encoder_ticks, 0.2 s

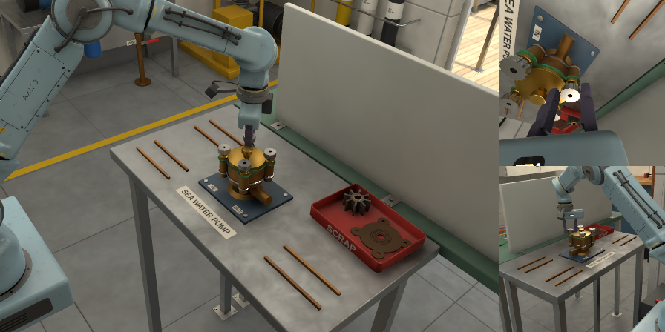R joints -7 40 -32 79 -1 80 -5, 629 -113 117, -1 0 -100, 71 71 0, 34. Torso joints 479. Base. Camera 31 -811 717, 52 61 -60, 78 -63 4
1964,2500,1682,2947,2034,2958,1994,34,479,0,0,2048

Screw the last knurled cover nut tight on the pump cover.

2009,2470,1777,2971,1976,2925,1728,34,479,0,0,2048
